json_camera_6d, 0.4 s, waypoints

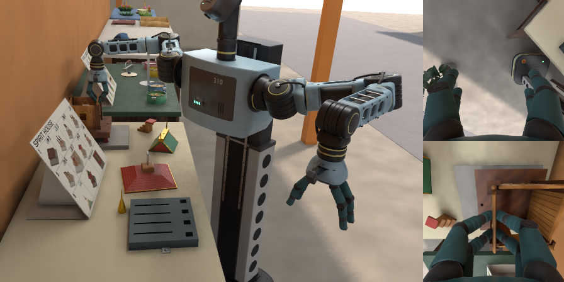R -499 -186 1753, -8 91 40, -98 0 -20, 0, tips 19 -6 130, 19 9 130, -19 9 130, -19 -6 130. L 248 155 911, -6 91 40, -75 -31 58, 112, tips 19 66 131, 19 -66 131, -19 -66 131, -19 66 131. Base. Camera 1500, 6 -91 -40
{"right": {"position": [-0.499, -0.186, 1.753], "rotation": [0.185, 0.406, -0.895, -0.980, 0.004, -0.200], "gripper": 0.000, "thumb": [0.019, -0.006, 0.130], "index": [0.019, 0.009, 0.130], "middle": [-0.019, 0.009, 0.130], "ring": [-0.019, -0.006, 0.130]}, "left": {"position": [0.248, 0.155, 0.911], "rotation": [-0.654, 0.268, -0.707, -0.754, -0.307, 0.581], "gripper": 0.112, "thumb": [0.019, 0.066, 0.131], "index": [0.019, -0.066, 0.131], "middle": [-0.019, -0.066, 0.131], "ring": [-0.019, 0.066, 0.131]}, "base": [0.000, 0.000, 0.000]}

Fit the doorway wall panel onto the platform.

{"right": {"position": [-0.501, -0.167, 1.762], "rotation": [0.185, 0.406, -0.895, -0.980, 0.008, -0.198], "gripper": 0.000, "thumb": [0.019, 0.001, 0.127], "index": [0.019, -0.005, 0.124], "middle": [-0.019, -0.004, 0.124], "ring": [-0.019, 0.007, 0.124]}, "left": {"position": [0.248, 0.156, 0.911], "rotation": [-0.655, 0.269, -0.707, -0.754, -0.307, 0.581], "gripper": 0.112, "thumb": [0.019, 0.066, 0.131], "index": [0.019, -0.066, 0.131], "middle": [-0.019, -0.066, 0.131], "ring": [-0.019, 0.066, 0.131]}, "base": [0.000, 0.000, 0.001]}
